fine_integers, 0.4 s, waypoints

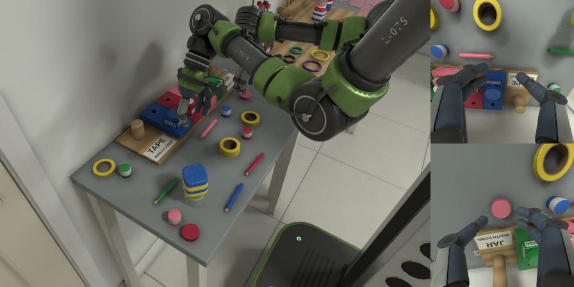R 500 -157 49, 4 8 -100, 4 100 8, 47, tips 0 -33 145, 12 31 146, -12 31 147. L 512 124 112, 0 0 -100, 0 100 0, 47, tips 0 33 145, 12 -31 146, -12 -32 146. Base. Camera 135 650 689, 35 -59 -72, -84 -53 3
50041,-15724,4896,687,31007,1225,4704,0,-3290,14496,1151,3129,14611,-1152,3118,14703,51152,12368,11180,29,-31414,-41,4703,0,3255,14481,1151,-3146,14635,-1152,-3172,14605,0,0,0

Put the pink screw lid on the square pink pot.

49753,-15723,1818,-204,31373,767,4752,0,-3309,14497,1152,3138,14605,-1152,3167,14655,51132,12344,11193,6,-31414,-38,4719,0,3270,14479,1151,-3171,14637,-1151,-3209,14611,-3,-7,0
